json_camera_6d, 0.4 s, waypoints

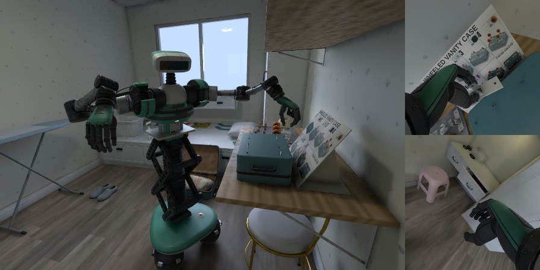R -310 35 658, 5 95 30, 9 30 -95, 42, tips 15 18 125, 21 75 125, 4 76 125, -12 76 122, -28 78 109. L 427 -56 964, 3 96 29, -88 -11 46, 20, tips 14 -28 124, 24 -63 126, 7 -64 125, -10 -43 56, -22 -41 51. Base. Camera 1336, -4 -95 -30
{"right": {"position": [-0.310, 0.035, 0.658], "rotation": [0.995, -0.076, 0.070, 0.089, 0.295, -0.951], "gripper": 0.042, "thumb": [0.015, 0.018, 0.125], "index": [0.021, 0.075, 0.125], "middle": [0.004, 0.076, 0.125], "ring": [-0.012, 0.076, 0.122], "little": [-0.028, 0.078, 0.109]}, "left": {"position": [0.427, -0.056, 0.964], "rotation": [-0.472, 0.273, -0.838, -0.881, -0.114, 0.459], "gripper": 0.020, "thumb": [0.014, -0.028, 0.124], "index": [0.024, -0.063, 0.126], "middle": [0.007, -0.064, 0.125], "ring": [-0.010, -0.043, 0.056], "little": [-0.022, -0.041, 0.051]}, "base": [0.000, 0.000, 0.000]}

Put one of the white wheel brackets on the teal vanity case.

{"right": {"position": [-0.310, 0.035, 0.658], "rotation": [0.995, -0.077, 0.070, 0.090, 0.296, -0.951], "gripper": 0.042, "thumb": [0.015, 0.019, 0.124], "index": [0.021, 0.075, 0.125], "middle": [0.004, 0.076, 0.125], "ring": [-0.012, 0.076, 0.122], "little": [-0.028, 0.078, 0.109]}, "left": {"position": [0.388, -0.005, 0.847], "rotation": [-0.261, 0.300, -0.917, -0.965, -0.050, 0.258], "gripper": 0.005, "thumb": [0.018, -0.057, 0.113], "index": [0.021, -0.047, 0.120], "middle": [0.005, -0.051, 0.119], "ring": [-0.011, -0.042, 0.056], "little": [-0.021, -0.041, 0.051]}, "base": [0.000, 0.000, 0.000]}
